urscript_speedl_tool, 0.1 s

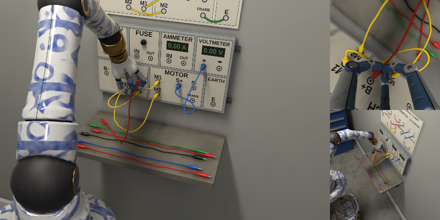R -91 472 1030, 27 90 34, -95 19 23, 2, tips 0 -13 134, 1 2 133, -10 6 132. Base. Camera 1456, 2 47 88, 100 -5 0

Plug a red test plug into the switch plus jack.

speedl(in_tool([-0.013, -0.001, 0.007, 0.00, 0.00, 0.00]), a=5)
rq_move(255)
set_thumb([0.000, 0.000, 0.000])
set_index([0.000, 0.000, 0.000])
set_middle([0.000, 0.000, 0.000])
set_base([0.000, 0.000, 0.00])
